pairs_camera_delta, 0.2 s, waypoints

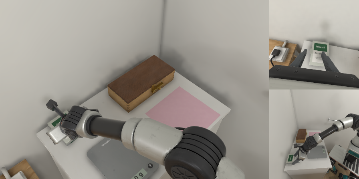R -275 149 959, -42 22 88, 70 -54 47, 67. Camera 874, 0 -66 -76

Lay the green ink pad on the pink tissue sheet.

position x=+32 y=-8 z=+5 rotation rx=-0.1 ry=-0.1 rz=+0.1 grip=+29
